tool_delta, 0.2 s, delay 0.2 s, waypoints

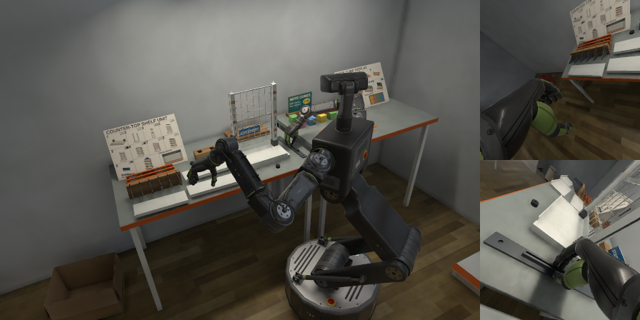R 246 1030 1788, -8 100 -3, -91 -8 -40, 7, tips 14 34 124, 24 56 126, 6 58 125, -10 41 61, -21 40 55. L -196 747 1043, -9 100 4, 93 9 -36, 56, tips 15 -11 124, 21 -82 125, 4 -83 125, -13 -82 122, -27 -85 109. Base. Camera 1798, -4 53 85, 100 7 0

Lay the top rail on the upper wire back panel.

R500502470500501501493t501511497i498493498m500497498r500500497l500500498 L500501499500501500501t500501500i500500500m500500500r500501500l500500499 B499500500
